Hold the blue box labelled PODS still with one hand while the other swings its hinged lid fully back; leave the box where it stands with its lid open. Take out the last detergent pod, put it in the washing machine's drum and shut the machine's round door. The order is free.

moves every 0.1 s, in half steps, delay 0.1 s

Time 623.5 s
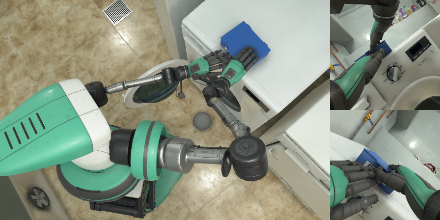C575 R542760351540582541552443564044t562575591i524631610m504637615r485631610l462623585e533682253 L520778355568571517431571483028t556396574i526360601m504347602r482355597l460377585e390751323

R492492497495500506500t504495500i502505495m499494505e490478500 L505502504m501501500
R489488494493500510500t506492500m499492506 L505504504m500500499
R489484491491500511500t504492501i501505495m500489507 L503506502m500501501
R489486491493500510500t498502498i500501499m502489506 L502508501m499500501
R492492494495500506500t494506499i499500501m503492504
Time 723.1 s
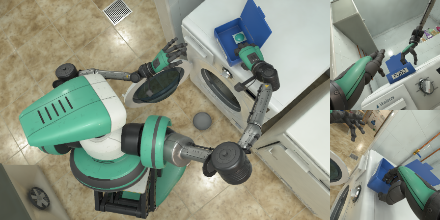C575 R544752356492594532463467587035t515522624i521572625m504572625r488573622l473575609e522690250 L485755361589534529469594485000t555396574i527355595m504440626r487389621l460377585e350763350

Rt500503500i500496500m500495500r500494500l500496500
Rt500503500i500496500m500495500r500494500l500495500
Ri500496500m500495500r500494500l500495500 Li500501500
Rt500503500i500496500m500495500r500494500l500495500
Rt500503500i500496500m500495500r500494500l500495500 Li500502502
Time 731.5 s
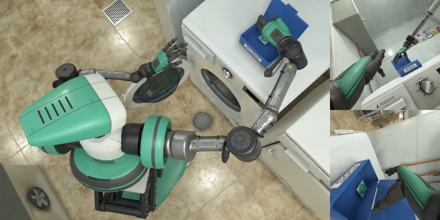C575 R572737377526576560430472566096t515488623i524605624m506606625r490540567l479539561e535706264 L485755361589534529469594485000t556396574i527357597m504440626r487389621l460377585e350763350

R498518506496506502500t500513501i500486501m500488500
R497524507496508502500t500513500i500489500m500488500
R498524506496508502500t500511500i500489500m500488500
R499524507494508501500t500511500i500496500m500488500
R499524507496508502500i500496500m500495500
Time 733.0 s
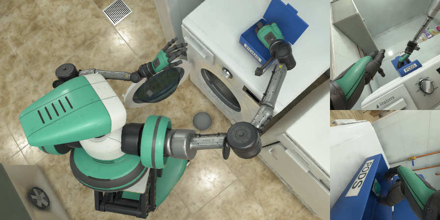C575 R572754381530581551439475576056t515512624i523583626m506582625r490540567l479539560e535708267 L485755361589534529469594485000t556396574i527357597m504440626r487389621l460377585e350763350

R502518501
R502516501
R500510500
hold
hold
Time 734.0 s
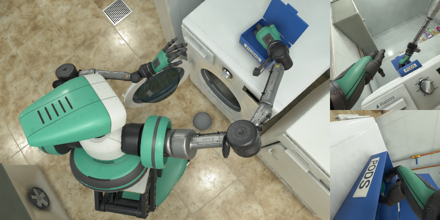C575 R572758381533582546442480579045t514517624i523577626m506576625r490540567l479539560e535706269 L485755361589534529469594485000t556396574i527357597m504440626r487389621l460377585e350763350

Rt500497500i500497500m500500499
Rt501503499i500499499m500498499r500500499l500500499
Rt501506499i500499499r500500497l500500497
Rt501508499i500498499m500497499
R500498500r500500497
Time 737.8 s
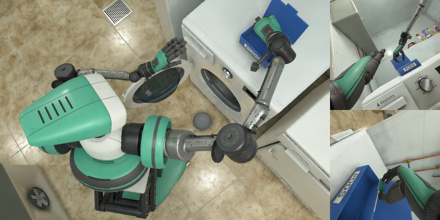C575 R565735376532583545440481578033t515521624i524570625m506570625r490541559l478541553e527693263 L483756362589536528467593486030t556396574i527357597m504347602r483355597l460377585e348763350

R447498448499470507500 L424538518504518521500t499500500e418490483
R445500444499468507500 L420540520503518522500e421514468
R444500442501468508500 L423544520501518524500t499500500
R439498439500466510500 L416550525503518525500e450588422
R436500436500462510500 L406556528503520528500e455568428
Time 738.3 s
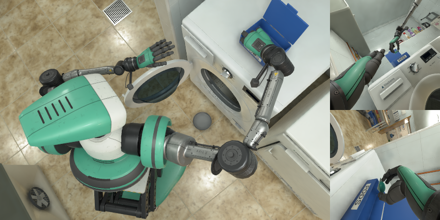C575 R551734363516584552424477560033t515521624i524570625m506570625r490541559l478541553e528697251 L465766366584551517449586494029t555396574i527357597m504346602r483355597l460377585e329766343

R432502435498462509500 L403552522504522527500e457530451
R427506434498462509500 L406552522504522527500e461506469
R423516436497464510500 L407552523503522528500e464490481
R419530441495468509500 L409552524503522528500
R416550451491476508500 L409552524503522528500
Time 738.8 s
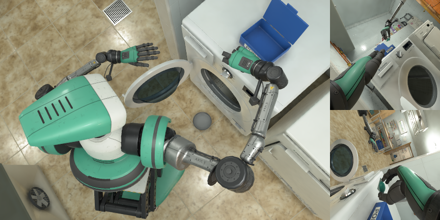C575 R533736347493584554410471533033t515521624i524570625m506570625r490541559l478541553e525700241 L439781372571570505430571508030t555396574i527357597m504346602r483355597l460377585e318775330

R419564464488486506500 L409552524503522528500
R427578480488498503500 L406554525505520529500
R435588494487508500500 L407554523505520529500
R443596508487516497500 L409554524503520528500
R451598517485520496500 L409554524503522528500
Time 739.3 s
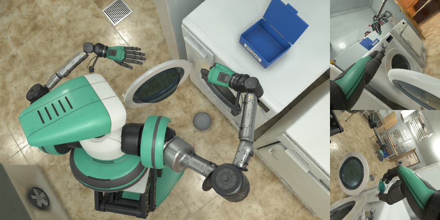C575 R513754339485588545409470528033t515521624i524570625m506570625r490541559l478541553e522699236 L414796377552585497418551524030t555396574i527357597m504346602r483355597l460377585e312769329

R456600523484526495500 L409554524503522528500
R460600527485528493500 L410552523505520529500
R463600530486530492500 L417550521503518528500
R465600528488532493500 L428542519504516524500
R467602525489536494500 L446532513502514517500
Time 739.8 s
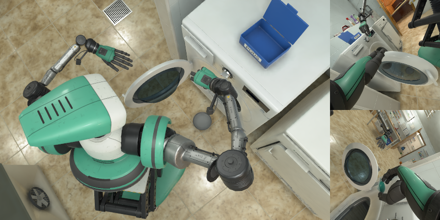C575 R502781345499594534416480551033t515521624i524570625m506570625r490541559l478541553e526697247 L390810383529595492414529541030t555396574i527357597m504346602r483355597l460377585e311764332

R471600523493538497500 L463522508500510513500
R477594520494538498500 L482512503
R480588515498538499500
R487580510502540501500 L500498500502500501500
R492574504506540502500e528584522
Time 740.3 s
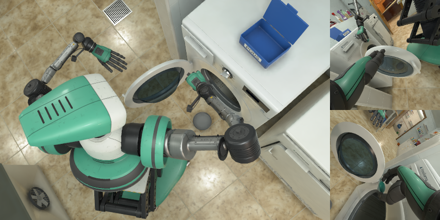C575 R495806350510596525437487577033t515521624i524570625m506570625r490541559l478541553e534704266 L381816385519598491415521547030t555396574i527357597m504346602r483355597l460377585e313764333

R498564499509538502500e524588502
R501556496510538503500
R506548492512538504500
R507546488515536504500
R510540487515536504500
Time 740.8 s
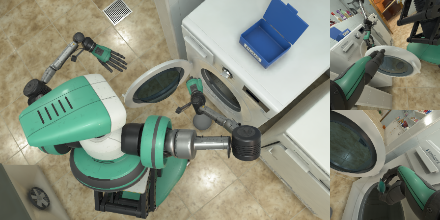C575 R495823350516595527468479592033t515521624i524570625m506570625r490541559l478541553e539726267 L381815385519598491414520548030t555396574i527357597m504346602r483355597l460377585e313763333

R508540486515536504500
R510540485515536504500
R510540485515534504500
R511538486515534504500
R510540487515536504500
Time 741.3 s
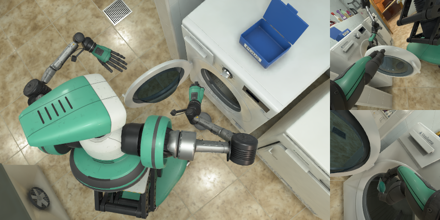C575 R498833346522592533499466594033t515521624i524570625m506570625r490541559l478541553e538744263 L381816385519598491414521548030t555396574i527357597m504346602r483355597l460377585e313763333

R510540487515536504500
R508540486515536504500
R510540485515534504500
R508540486516534505500
R510538487516536505500
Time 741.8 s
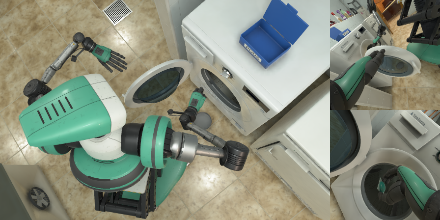C575 R501844343529588537529455584033t515521624i524570625m506570625r490541559l478541553e532763258 L381816385519598491414521548030t555396574i527357597m504346602r483355597l460377585e313763333

R510538487515536504500
R509536489512532504500
R507530491510528503500
R506522492509522502500
R504516495507514501500
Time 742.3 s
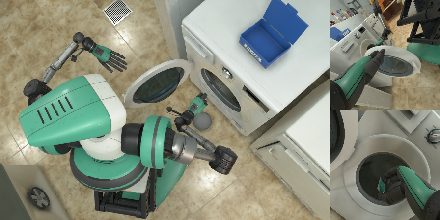C575 R504853340537585538554447566033t515521624i524570625m506570625r490541559l478541553e522778254 L381816385519598491414520548030t555396574i527357597m504346602r483355597l460377585e313763333

R501508498504506501500
hold
hold
hold
R500506497e495510491 L500508500
R500524497497500500500e483532473 L500526500498500499500e498530503
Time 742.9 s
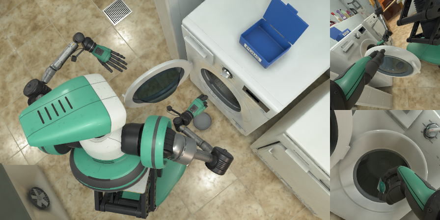C575 R504855339539584539558445560033t515521624i524570625m506570625r490541559l478541553e519781254 L381816385519598491414520548030t555396574i527357597m504346602r483355597l460377585e313763333

R498544496e472554462 L501546498497500500500e493554505
R498554499e466566460 L500558500e491566505
R498558499500500500500e459568459 L500560500e488566506
R500548500e464562465 L500548500e488562506
R500540500e466556469 L500538500e485558506
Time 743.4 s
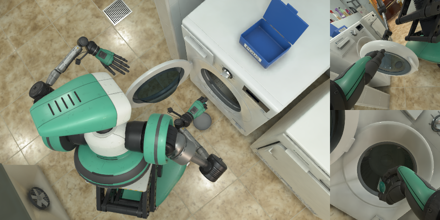C575 R504867338538585537559447561033t515521624i524570625m506570625r490541559l478541553e512794245 L381828385518598490414521547030t555396574i527357597m504346602r483355597l460377585e311776334

R500532503503500500500e462554468 L500532500e485556506
R500524506e456552463 L500522500e485554506
R502506507504500498500e449536465 L499504502503500500500e487534502
R502496504e461518475
hold
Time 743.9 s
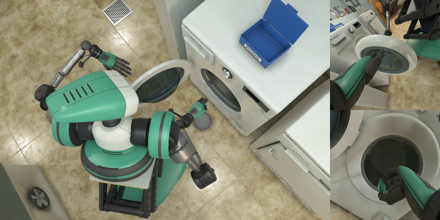C575 R504875339539584537559446561033t515521624i524570625m506570625r490541559l478541553e501807236 L381836385518598491414521548030t555396574i527357597m504346602r483355597l460377585e307790336

hold
hold
R513502509499502502500
R531502519498504506500
R553502533496508507500
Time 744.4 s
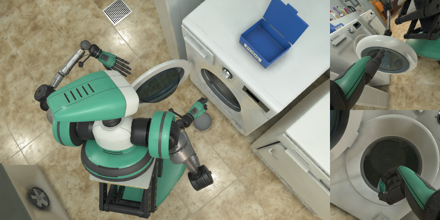C575 R505874340539584538559446560033t515521624i524570625m506570625r490541559l478541553e499808235 L381835385519598492414520548030t555396574i527357597m504346602r483355597l460377585e307790336

R568502540493510508500 L500500500
R582502549491510511500e528510540
R589502553491510511500e536508550
R592502556491512511500e537508555
R593506554491512511500e534510558
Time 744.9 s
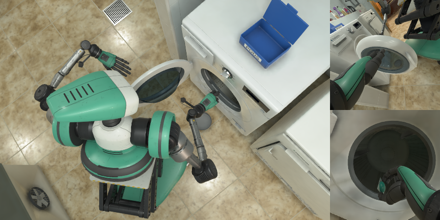C575 R523875351534589530568454558033t515521624i524570625m506570625r490541559l478541553e505810244 L381834385519598492414520548030t555396574i527357597m504346602r483355597l460377585e307790336

R592516553491512511500e529510562
R584528549492510512500e523512565
R577540543492510512500
R566556536492508509500
R556566530493506508500
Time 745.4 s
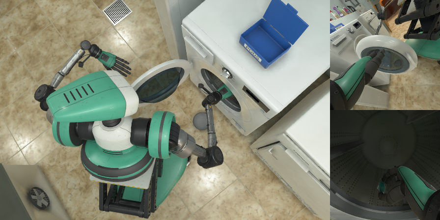C575 R546881363527594520578466553033t515521624i524570625m506570625r490541559l478541553e512813260 L381835385519598492414520548030t555396574i527357597m504346602r483355597l460377585e307790336

R550570525493504508500
R547572522493504508500
R544572522495504509500
R538570520496502507500
R532566515495502506500
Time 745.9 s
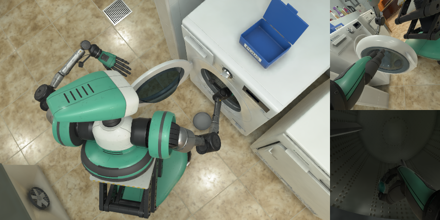C575 R559899370520597513582476551033t515521624i524570625m506570625r490541559l478541553e510818278 L381835385519598492414520548030t555396574i527357597m504346602r483355597l460377585e307790336

R521558510495502506500
R510548506495500506500
R505540504495500506500
R503532503496500505500
R502518501497500503500
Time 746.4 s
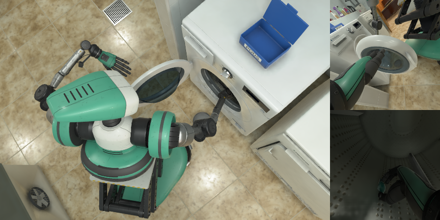C575 R564914373514599509584483551033t515521624i524570625m506570625r490541559l478541553e505818296 L381835385519598492414520548030t555396574i527357597m504346602r483355597l460377585e307790336

hold
hold
R498502499
hold
hold
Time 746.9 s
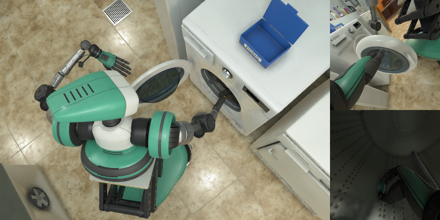C575 R564916373513599508584485552033t515522624i524570625m506570625r490541559l478541553e504818300 L381835385519598492414520548030t555396574i527357597m504346602r483355597l460377585e307790336

Rt500504499m500499500r500501500
Rt500501500i500499500
Rt500499500i500501500m500501500r500499500
Rt500498500i500502500m500501500r500499500
Rt500498500i500502500m500502500
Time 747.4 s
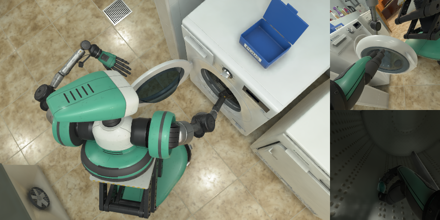C575 R564916373513599508584485552035t515521624i524570625m506571625r490541559l478541553e504818300 L381835385519598492414520548030t555396574i527357597m504346602r483355597l460377585e307790336

Rt500497500i500503500m500503500
Rt500495500i500506500m500507500r500500501l500500501
Rt500491500i500510500m500510500r500500503l500499503
Ri500509500m500509500r500500504l500499504
Rr500500504l501499504
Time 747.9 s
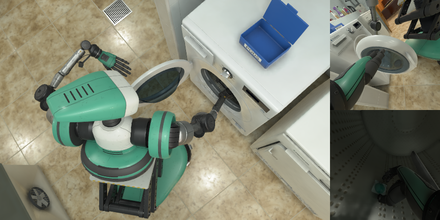C575 R564916373513599508584485552051t515513624i524579625m506580625r490540561l478540555e504818300 L381835385519598492414520548030t555396574i527357597m504346602r483355597l460377585e307790336

Rr500501503l501499503
Rr500500502l500500502
Rr500500502l500500501
Rl500500501
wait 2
R498480499503500497500
